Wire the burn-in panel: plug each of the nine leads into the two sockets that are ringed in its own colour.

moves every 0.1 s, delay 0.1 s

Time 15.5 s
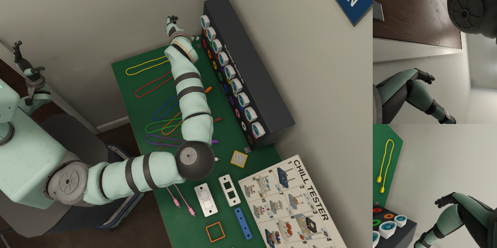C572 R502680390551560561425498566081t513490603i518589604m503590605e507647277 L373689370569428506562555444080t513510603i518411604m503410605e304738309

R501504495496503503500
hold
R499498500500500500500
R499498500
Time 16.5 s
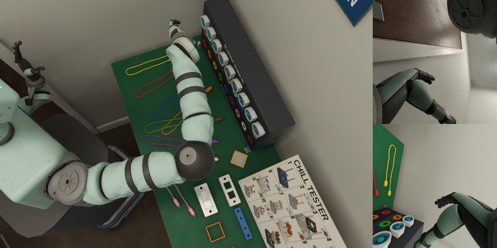C572 R503682388551565556427499568081t513490603i518589604m503590605e507646277 L373689370569428506562555444080t513510603i518411604m503410605e304738309

R499498499
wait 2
R499501499e502507501 L499501500
R499508500e506521501 L500507500e495506507
R500516500e509533503 L500514500e491511511
R501522501499500500500e509538503 L500521501499500501500e492515510
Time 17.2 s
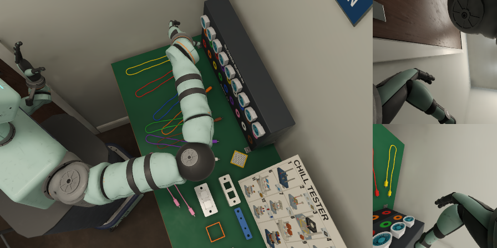C572 R503684388551565556427499568081t513490603i518589604m503590605e508651277 L373691370569428506562555444080t513510603i518411604m503410605e304739311

R501526501e510541503 L500526501e493517509
R499523500e509537502 L500523499e495517508
R498519499e507531502 L499519499e496517507
R499518499e507530502 L498518499e497517507
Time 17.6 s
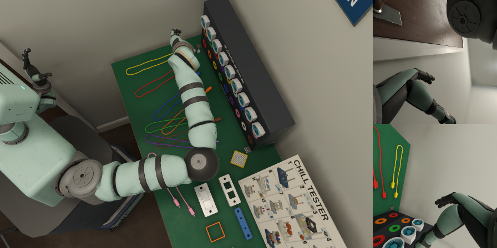C572 R504696389551566555427499568081t513490603i518589604m503590605e512668278 L373702371570429507562555444080t513510603i518411604m503410605e300746314

R499518499e507531503 L499519499e497517507
R499517499e507531503 L499519499e497516507
R499516499e507530503 L499517499e497516507
R498515499e507530503 L499516498e497516507
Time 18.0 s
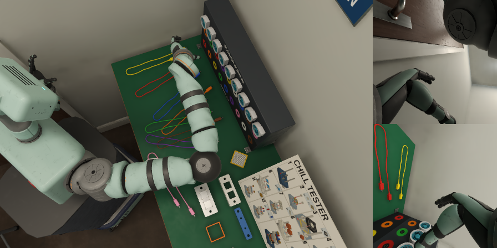C572 R504705389551566555427499568081t513490603i518589604m503590605e515681279 L373711371570429506562555444080t513510603i518411604m503410605e298753317

R498510498501500500500e507528503 L498513498501500499500e496516508
R498503498e505522503 L498506498e496512509
R498497498e502511502 L498500498e497505506
hold
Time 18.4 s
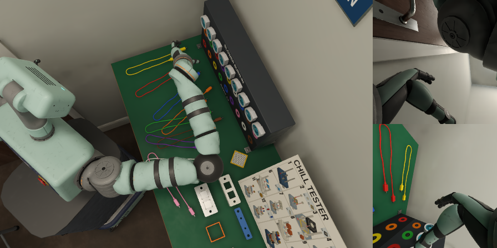C572 R503710388551565556427499568081t513490603i518589604m503590605e518693280 L373717371569428506562555444080t513510603i518411604m503410605e296760320

hold
hold
hold
Rm500499500
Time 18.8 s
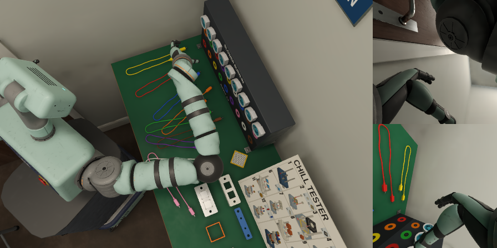C572 R503709388551565556427499568081t513490603i518589604m503590605e518693280 L372717370569428506562555444080t513510603i518411604m503410605e296759321

Ri498500500m500487500
Ri497500500m500460488 L499499499
Ri496500500m501453471
Ri497500500m502462460
